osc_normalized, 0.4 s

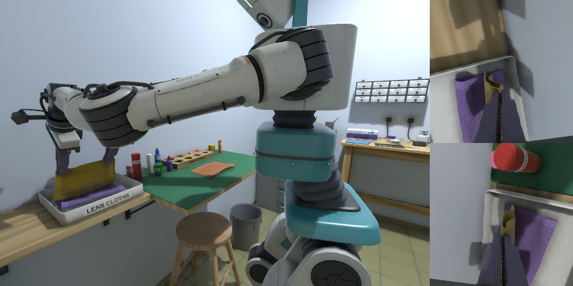R 670 69 122, 53 1 -85, -80 33 -50, 4. L 720 199 122, 46 -18 -87, 80 -33 50, 4. Base. Camera 71 628 336, 31 -93 -21, -95 -31 -1

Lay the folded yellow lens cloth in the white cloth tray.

[-0.144, 0.049, -0.080, 0.020, 0.051, 0.002, 0.93, -0.144, 0.049, -0.078, 0.015, 0.049, 0.002, 0.93, 0.000, 0.000, 0.000]
